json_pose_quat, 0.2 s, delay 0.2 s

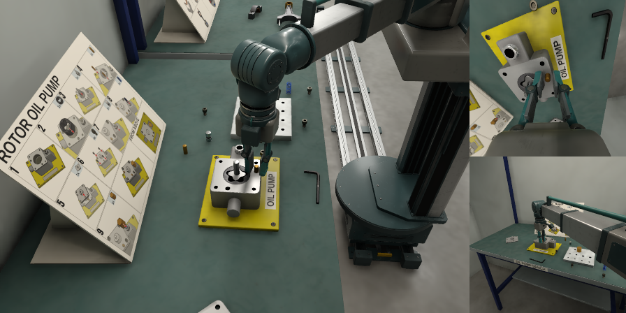R 534 627 937, 1 0 -100, -97 26 -1, 18. Base. Camera 502 1197 1477, 10 -74 -67, -99 -10 -3
{"arm": {"position": [0.534, 0.627, 0.937], "rotation": [0.004, -0.610, 0.792, -0.005], "gripper": 0.018}, "base": [0.000, 0.000, 0.000]}

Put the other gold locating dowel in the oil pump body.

{"arm": {"position": [0.541, 0.625, 0.967], "rotation": [0.000, -0.610, 0.792, -0.001]}}
